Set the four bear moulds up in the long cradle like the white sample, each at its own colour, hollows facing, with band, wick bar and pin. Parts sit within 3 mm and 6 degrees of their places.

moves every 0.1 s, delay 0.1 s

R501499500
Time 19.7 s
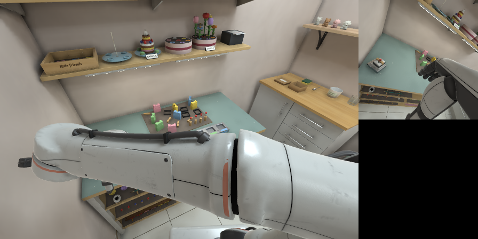C541 R445616322501600499496501600136t521485675i530648677m506649678r482650673l460647646e548532257

B503498502
B510494508
B520488516
B530483524
B539478531
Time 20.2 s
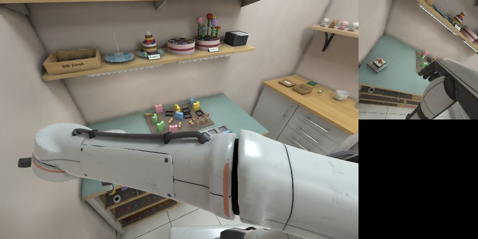C541 R446616322501600500496501600136t521484675i530648677m506649678r482650673l460647646e548532256

B546474537
B551471541
R501500501 B554470544
B557469546
B557469546
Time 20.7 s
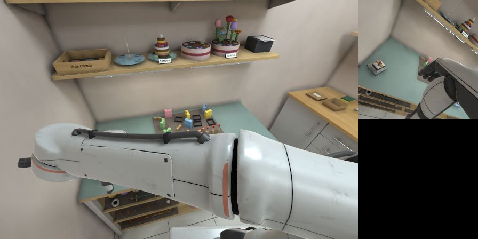C541 R445616322501600499496501600136t521484675i530648677m506649678r482650673l460647646e546532254

B554470544
B550472541
B544475536
B538479531
B529484523
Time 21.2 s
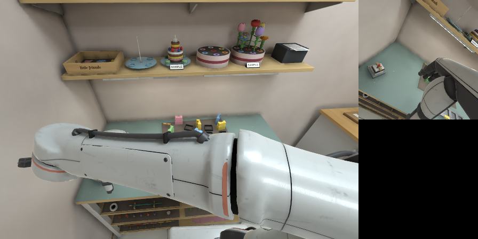C541 R445616322501600499496501600136t521484675i530648677m506649678r482650673l460647646e547532255

B519489515
B508494508
hold
hold
hold
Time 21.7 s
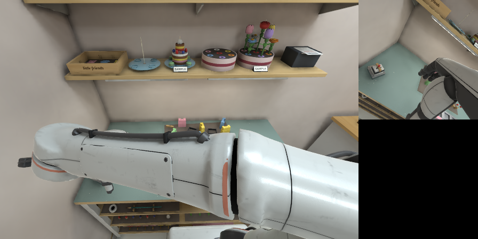C541 R445616322501600499496501600136t521484675i530648677m506649678r482650673l460647646e548532257

hold
hold
R501501500
R501506500e500507500
R501512500e500514500
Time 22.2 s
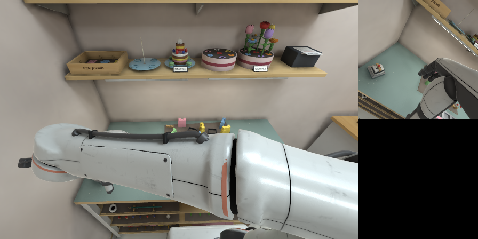C541 R445617322501600499496501600136t521484675i530648677m506649678r482650673l460647646e548531257

R502517500e501519500
R501521500e500520500
R501526500e499521500
R501526500e499521500
R502521500e500521500
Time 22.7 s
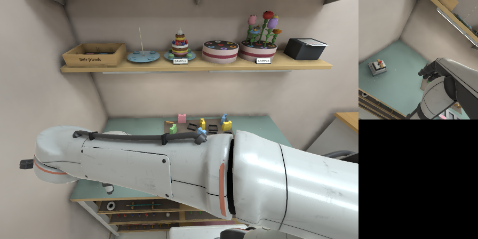C541 R445618322501600499496501600136t521484675i530648677m506649678r482650673l460647646e548530257

R502519500e501521500
R501519500e500520500
R501519500e500520500
R501519500e500520500
R501519500e500520500
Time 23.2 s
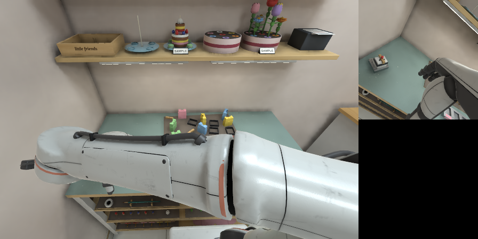C541 R445618322501600499496501600136t521484675i530648677m506649678r482650673l460647646e548530257

R501518500e500520500
R501519500e500520500
R501519500e500520500
R502520500e500520500
R502518500e501520500
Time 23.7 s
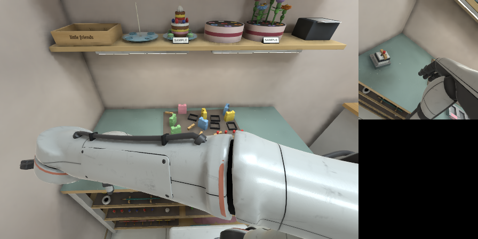C541 R445618322501600499496501600136t521484675i530648677m506649678r482650673l460647646e547530257

R501519500e500520500
R501518500e500520500
R501515500e501520500
R501508500e501516500
R501503500
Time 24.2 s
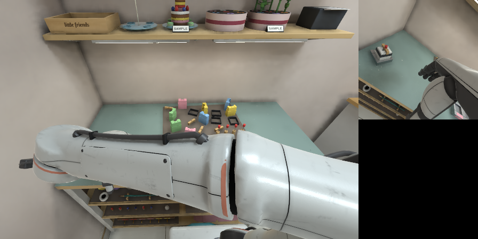C541 R445617322501600499496501600136t521484675i530648677m506649678r482650673l460647646e548531257

hold
hold
hold
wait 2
Ri499500500m500491500r500498500
Ri496500500m500463493r500472500l501489505
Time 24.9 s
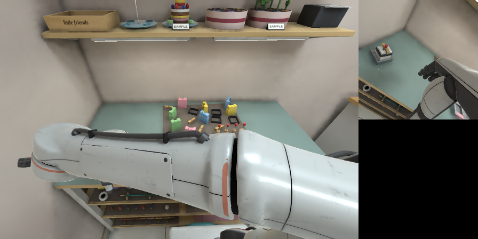C541 R445616322501600499496501600136t521484675i530648677m506649678r482650673l460647646e548532257

R501500500i493500499m501428466r501427480l505450508
Ri493500499m503426436r503412438l510414480
Rm503454443r503441426l509423439
Rr502480444l506459436
Rm501497490l501495459
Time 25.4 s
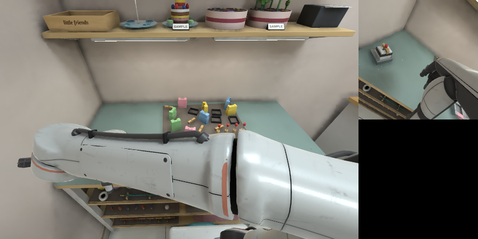C541 R445616322501600499496501600100t521484675i522648676m508563615r485557606l470554610e548532257

Rm500499492r501500493l500502491
Rl501500497
Rm500500496l501500497
Rl501500497
Rl500501498
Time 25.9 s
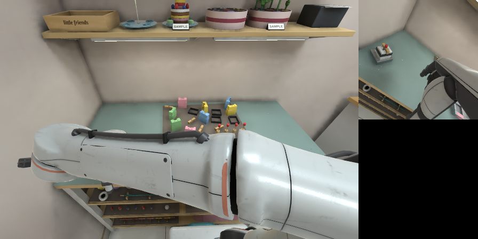C541 R445616322501600499496501600100t521484675i522648676m509562606r486557594l470554586e548532257

Rl500501499
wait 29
R505500508500501500500t500503501i500490502
R510501519500502501500t500508501i500485502
R517502534499504502500t500511501i500483501
R523502547499505502500t500512500i500487500
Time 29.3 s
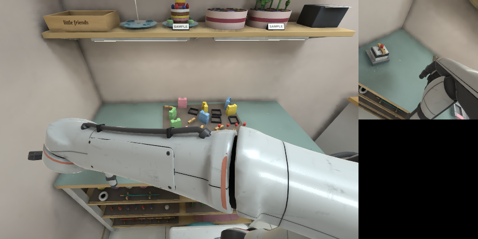C541 R448617328500600499498501600088t522490677i522636678m509562606r486557594l470555585e548532257

R526502554500507502500t500512500i500488500
R527502557501508503500t500513500i500486500
R528500558501508503500t500514500i500487500
R529499558501507502500t500513500i500489500
R528499558502507502500t500512500i500495500
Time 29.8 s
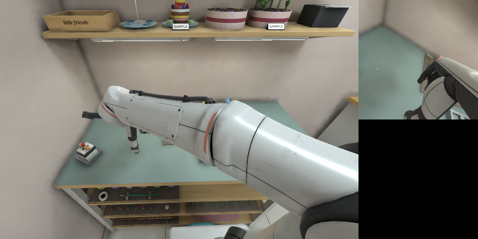C541 R461618358495600496511504599057t522510676i522615678m509562606r486557594l470555585e542531258

R528500559502508502500t500511500i500496500
R529500559502508502500t500507500i500491499m500500498r500500499l500500499
R528501559502507502500t500499500i500499500m500500499r499500500l501500500
R528503559502507502500t500501500m500500501l501500500
R528505558502507502500m500500501r500500501
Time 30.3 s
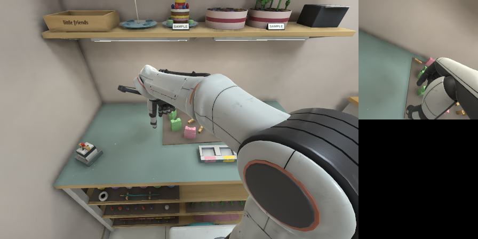C541 R475619390490599497523505597043t522520677i522607678m509562604r486557593l470555584e533532270

R528507557502507502500
R527508557502506502500
R525510553502506502500
R523510547502505501500
R516507534502503501500
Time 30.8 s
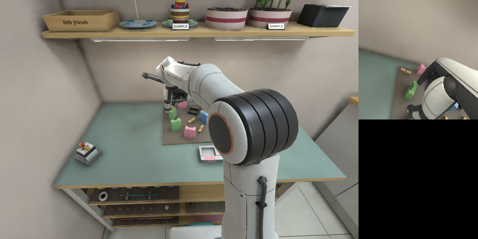C541 R489624421486599498534507594043t522522676i522610678m509562606r486557594l470555585e527538291

R509503520502502500500
R504500508
R501500502502501500500
hold
hold
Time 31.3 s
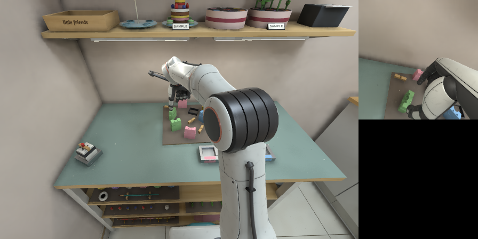C541 R492626429485599500536506593043t522522676i522610678m509562606r486557594l470555585e526542299

hold
hold
R501498498
R501498497
hold
R500499499
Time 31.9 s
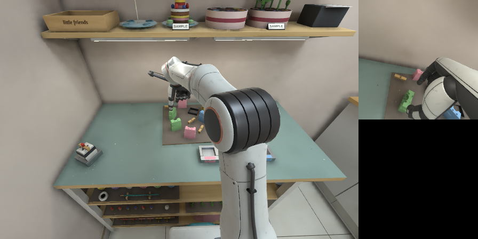C541 R492625428485599500537505593043t522522676i522610678m509562606r486557594l470555585e527541299

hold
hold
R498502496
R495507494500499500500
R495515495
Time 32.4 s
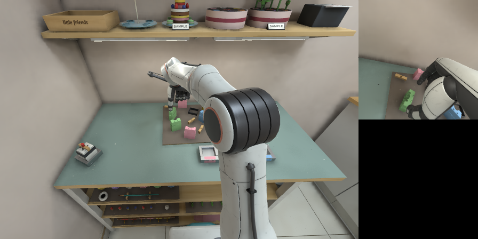C541 R491626428485599500536505593043t522522676i522610678m509562606r486557594l470555585e526541298

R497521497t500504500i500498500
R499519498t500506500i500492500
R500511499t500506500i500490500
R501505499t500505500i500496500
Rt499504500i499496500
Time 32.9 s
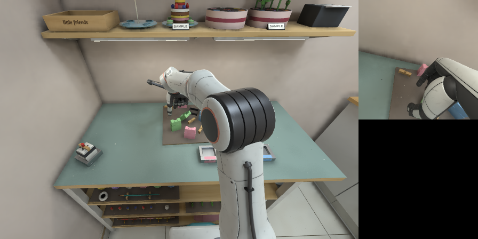C541 R490635427485599500536505593033t522528677i522602678m509562605r486557594l470555585e525542300

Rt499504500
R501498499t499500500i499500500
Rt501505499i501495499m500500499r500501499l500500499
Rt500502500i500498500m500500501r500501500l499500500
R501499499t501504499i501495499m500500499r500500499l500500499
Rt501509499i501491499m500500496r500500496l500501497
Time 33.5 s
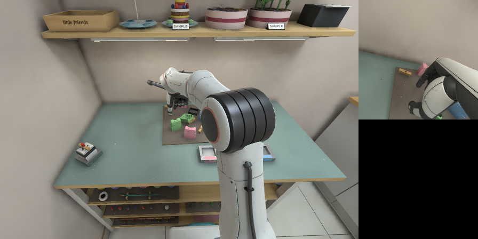C541 R490635427485599500536505593026t521533676i522599677m509562605r486557593l470555584e525542300

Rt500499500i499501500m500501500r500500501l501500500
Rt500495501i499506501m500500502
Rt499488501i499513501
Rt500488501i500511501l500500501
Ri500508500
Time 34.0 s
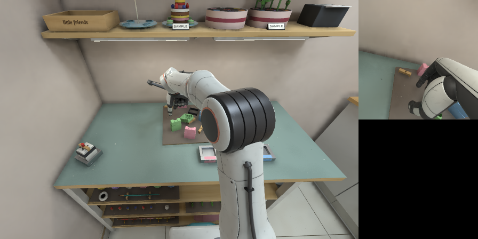C541 R490635427485599500536505593029t521531676i522602678m509562605r486557594l470555584e525542300

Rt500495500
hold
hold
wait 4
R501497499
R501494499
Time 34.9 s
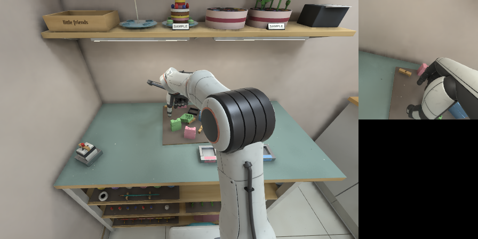C541 R490635427485599500536505593042t521523677i522610678m509562606r486557594l470555585e525542300

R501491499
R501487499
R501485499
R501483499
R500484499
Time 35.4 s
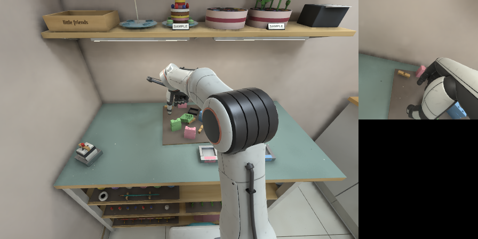C541 R490630427485599500536505593042t521523677i522610678m509562606r486557594l470555585e526541298

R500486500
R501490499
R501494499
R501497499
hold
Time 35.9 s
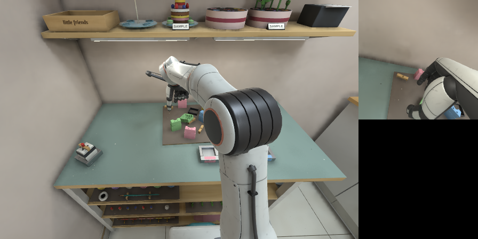C541 R490624427485599500536505593042t521523677i522610678m509562606r486557594l470555585e526541297

hold
R508501497500502500500t500499500i500502500
R518502494500505499500
R534502491501509497500
R546502489501512496500t500499500
R545507486501512496500
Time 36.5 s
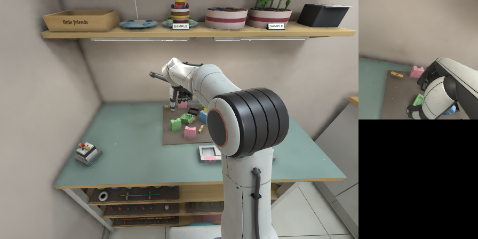C541 R498625425487599502543504590043t521522677i522611678m509562606r486557594l470555585e528539295

R536513485501511496500
R522514485500509496500
R511511488499505497500
R504505493500502498500
hold
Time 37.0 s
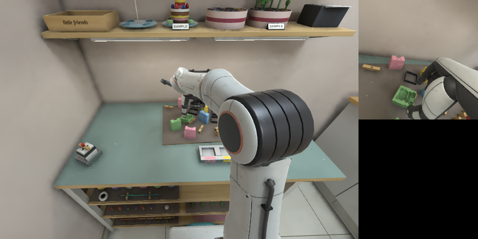C541 R514631418493600505558500581044t521522677i522612678m509562606r486557594l470555585e531537290

hold
hold
R500505499499500499500
R499511499499501499500
R499518499499501500500
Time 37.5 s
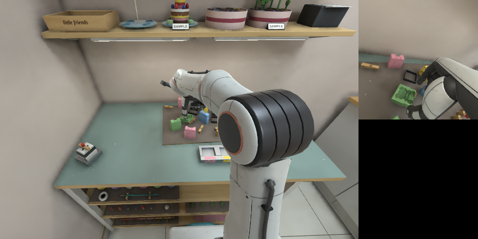C541 R515632418495600504558499581044t521522677i522612678m509562606r486557594l470555585e530537290

R500522499t500504500i500497500
R501519499t500506500i500492500
R501512499t500506500i500489500
Rt500505500i500495500
Rt500504500i500496500
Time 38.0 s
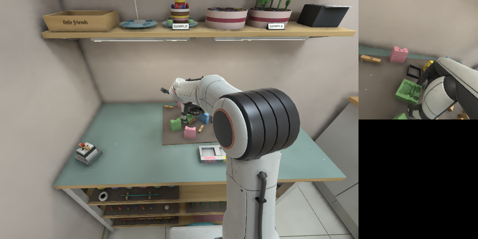C541 R514642418495600503559500581035t521526677i522605678m509562606r486557594l470555585e529538294

R500499499t500504500
Ri500496499r500500499
Rt501510498i501489498m500500496r500500496l500500497
R501499499t502517496i502482496m500499495l501500496
Rt501519496i502481496r500500496l501501496
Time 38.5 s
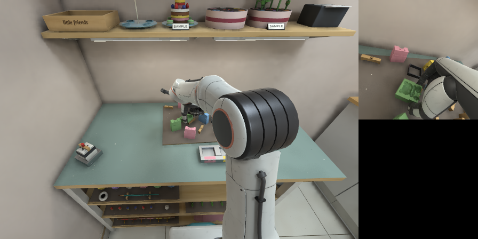C541 R514643418495600503559500581030t521530677i522601678m509562605r486557593l470556584e529539294

Rt501520496i502480496m500500495r500500496l501501496
R501498499m500500495r500500496
R501495499t501518496i502482496r499500496l501501497
R501492499t501515497i501486497m500500496r499501496l500501497
R500488499t501511498i501490498m500500496r500501496l500501497
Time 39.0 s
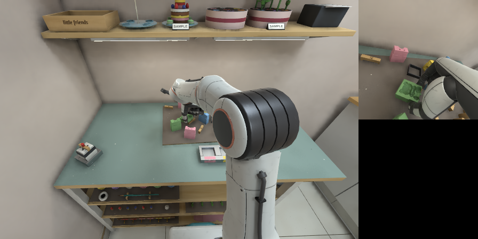C541 R514642418495600503559500581027t521532676i522599678m509561597r486557587l470557578e529538294

R500483499t501508499i501493499m500500496r500501496l500501497
R500470498499498498500t501505499i501495499m500501496r500501496l500501497
R500458495497496496500t501504499i501496499r499502498
R498453487494492492500t500503500i500497500m500502500l501500500
R496456478492487487500t500505499i500495499m500501502r500501502l501499502
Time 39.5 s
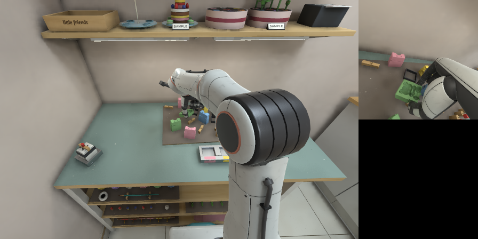C541 R514629417498600502557500582029t521531676i521600678m509562591r486559581l469559573e530537290

R494463470491484482500t500510499i501490498
R492472464490482479500t501512498i502487497m500501500r500501500l500501500
R490482461490481478500i502489498m500501498r499501498l500501498
R488488458492481477500r499501497
R487495456494481476500i501489498m500500498
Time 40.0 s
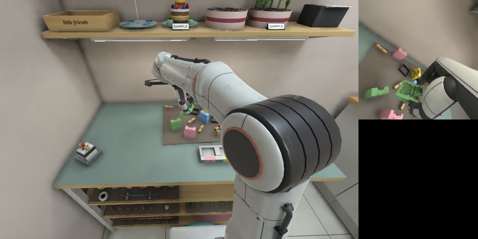C541 R512611400532594491530499596030t521531676i522599678m509564592r486560582l469559574e530534280

R487503456495481476500
R488513457496481476500
R488522459498482477500
R490532463500483477500t500510498i501490498m500500499r500501499l500501499
R491539466502483477500
